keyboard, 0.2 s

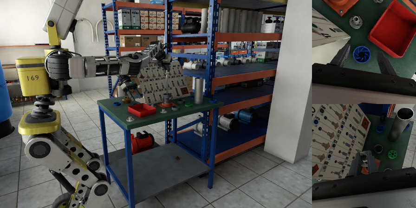R 69 176 1331, 34 71 62, 88 0 -48, 15. L -139 366 1320, 51 81 -29, -50 0 -87, 68. Base. Camera 426, -1 30 95, 100 2 0

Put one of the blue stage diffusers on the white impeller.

R> f3 x6 L> f3
